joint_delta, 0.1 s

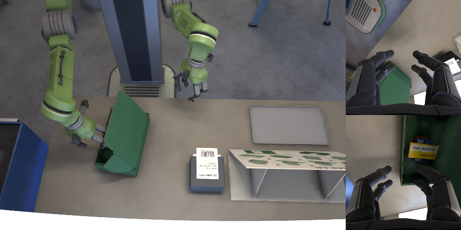R joints -10 30 39 30 49 -119 -34, 636 -56 946, 1 16 -99, 7 99 16, 50, tips 18 -33 147, 18 33 147, -18 33 147, -18 -34 147. L joints 17 -27 74 72 127 152 -32, 454 273 988, 12 -13 -98, 72 70 0, 40, tips 18 28 147, 18 -28 147, -18 -28 146, -18 28 147. Torso joints 771. Base. Camera 1014 228 1898, -45 -1 -89, -2 100 0

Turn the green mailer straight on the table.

R490522460492462547511490t500506500i500494500m500494500r500504500 L500498501501500500500501t500500500i500499500m500499500r500501500 B500500500
